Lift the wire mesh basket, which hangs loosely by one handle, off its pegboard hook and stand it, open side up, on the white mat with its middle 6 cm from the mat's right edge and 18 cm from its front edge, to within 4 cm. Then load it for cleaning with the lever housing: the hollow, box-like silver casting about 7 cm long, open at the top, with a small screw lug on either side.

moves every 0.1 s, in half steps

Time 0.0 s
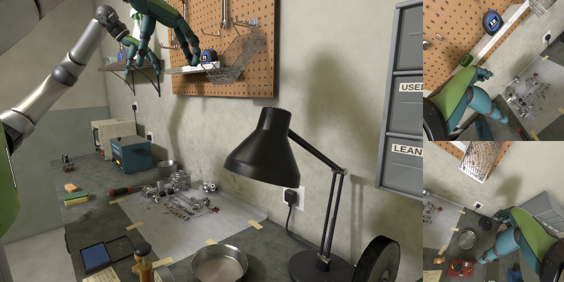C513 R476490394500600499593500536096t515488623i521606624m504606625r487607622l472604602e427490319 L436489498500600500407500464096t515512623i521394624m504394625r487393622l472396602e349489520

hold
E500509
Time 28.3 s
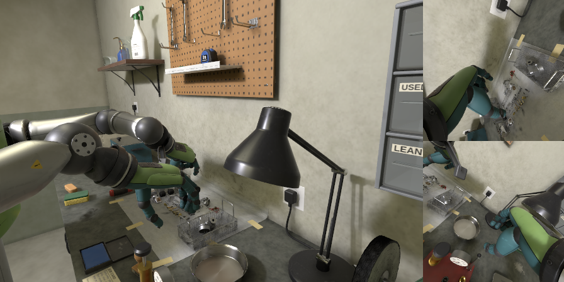C513 R478563361519597517577475559045t515516624i521576626m504577625r487577621l473580609e401538271 L472574444480585549407499463055t515500624i515406625m507457574r490460566l479461560e406533478

hold
hold
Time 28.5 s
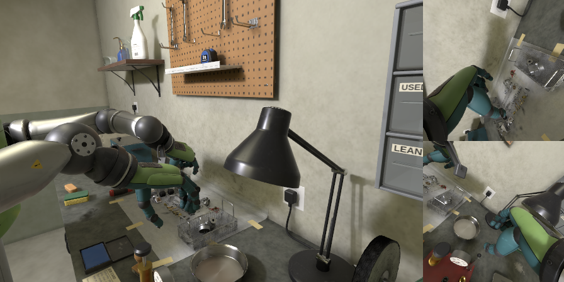C513 R478563361519597517577475559045t515516624i521576626m504577625r487577621l473580609e401538271 L472574444479585549407499462055t515500624i515406625m507457574r490460566l478461560e406532478

hold
hold
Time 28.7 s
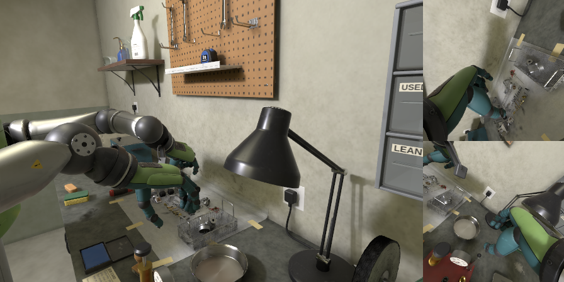C513 R478563361519597517577475559045t515516624i521576626m504577625r487577621l473580609e401538271 L472574444479585549407499462055t515500624i515406625m507457574r490460566l478461560e406532478

hold
hold
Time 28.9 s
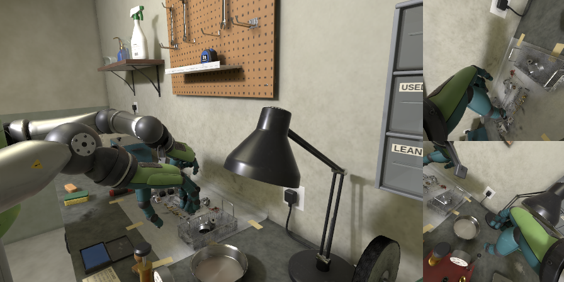C513 R478563361519597517577475559045t515516624i521576626m504577625r487577621l473580609e401538271 L472574444479585549407499462055t515500624i515406625m507457574r490460566l478461560e406532478

hold
hold
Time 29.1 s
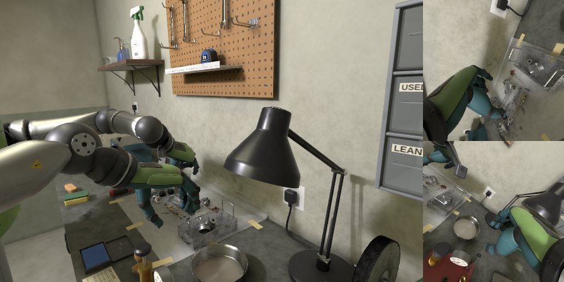C513 R478563361519597517577475559045t515516624i521576626m504577625r487577621l473580609e401538271 L472574444479585549407499462055t515500624i515406625m507457574r490460566l478461560e406532478

hold
hold
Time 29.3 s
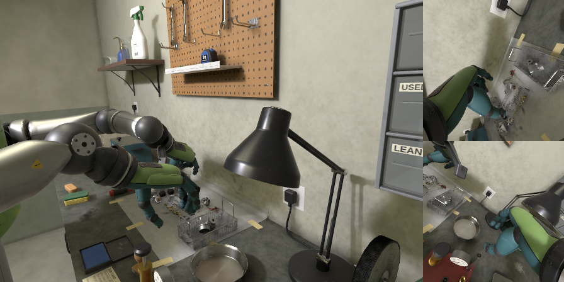C513 R478563361519597517577475559045t515516624i521576626m504577625r487577621l473580609e401538271 L472574444479585549407499462055t515500624i515406625m507457574r490460566l478461560e406532478

done
